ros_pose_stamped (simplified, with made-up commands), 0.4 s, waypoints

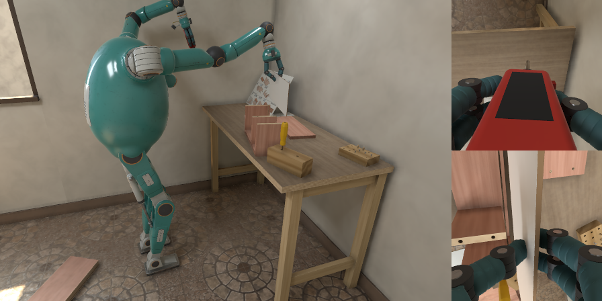R 651 -224 1087, 13 -26 -96, 93 -31 21, 0, tips 0 -6 144, 12 6 146, -12 7 146. L 421 352 1230, 31 3 -95, 21 97 10, 35, tips 0 25 144, 12 -26 146, -12 -26 146. Base. Camera -219 -1380 1325, 42 81 -41, 89 -45 1
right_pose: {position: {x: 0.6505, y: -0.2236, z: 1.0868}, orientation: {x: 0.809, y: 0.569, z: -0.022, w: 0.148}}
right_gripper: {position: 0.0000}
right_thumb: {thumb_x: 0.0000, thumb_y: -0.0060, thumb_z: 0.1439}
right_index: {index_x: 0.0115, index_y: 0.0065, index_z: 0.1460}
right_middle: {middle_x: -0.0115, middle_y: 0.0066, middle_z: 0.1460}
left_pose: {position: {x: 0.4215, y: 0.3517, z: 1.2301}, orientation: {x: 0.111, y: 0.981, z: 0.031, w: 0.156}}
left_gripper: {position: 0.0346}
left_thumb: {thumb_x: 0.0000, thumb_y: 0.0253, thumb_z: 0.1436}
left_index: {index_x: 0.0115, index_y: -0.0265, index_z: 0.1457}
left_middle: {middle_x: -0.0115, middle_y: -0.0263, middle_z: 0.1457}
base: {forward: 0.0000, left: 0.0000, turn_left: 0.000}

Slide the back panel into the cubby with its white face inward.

right_pose: {position: {x: 0.6488, y: -0.2228, z: 1.0563}, orientation: {x: 0.810, y: 0.567, z: -0.040, w: 0.145}}
right_thumb: {thumb_x: 0.0000, thumb_y: 0.0321, thumb_z: 0.1123}
right_index: {index_x: 0.0115, index_y: -0.0294, index_z: 0.1201}
right_middle: {middle_x: -0.0115, middle_y: -0.0283, middle_z: 0.1210}
left_pose: {position: {x: 0.4209, y: 0.3513, z: 1.2309}, orientation: {x: 0.111, y: 0.981, z: 0.031, w: 0.156}}
left_gripper: {position: 0.0197}
left_thumb: {thumb_x: 0.0000, thumb_y: -0.0188, thumb_z: 0.1173}
left_index: {index_x: 0.0115, index_y: 0.0120, index_z: 0.1284}
left_middle: {middle_x: -0.0115, middle_y: 0.0127, middle_z: 0.1268}
base: {forward: 0.0001, left: 0.0000, turn_left: 0.000}
